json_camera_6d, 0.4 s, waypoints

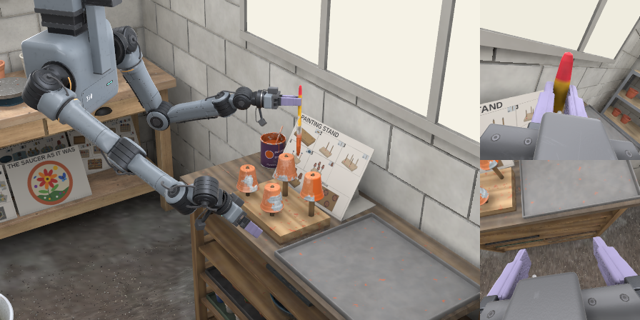R 21 189 1988, 55 50 67, 55 40 -74, 94. L 216 -218 2482, 98 6 -17, -19 31 -93, 20. Base. Camera 2300, -1 -88 -48
{"right": {"position": [0.021, 0.189, 1.988], "rotation": [0.633, -0.773, 0.052, 0.545, 0.397, -0.738], "gripper": 0.094}, "left": {"position": [0.216, -0.218, 2.482], "rotation": [0.004, -0.949, -0.315, -0.185, 0.309, -0.933], "gripper": 0.020}, "base": [0.000, 0.000, 0.000]}

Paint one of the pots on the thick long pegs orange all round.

{"right": {"position": [0.021, 0.189, 1.988], "rotation": [0.633, -0.773, 0.052, 0.546, 0.398, -0.738], "gripper": 0.094}, "left": {"position": [0.252, -0.143, 2.453], "rotation": [-0.003, -0.886, -0.463, -0.274, 0.446, -0.852], "gripper": 0.000}, "base": [0.000, 0.000, 0.000]}
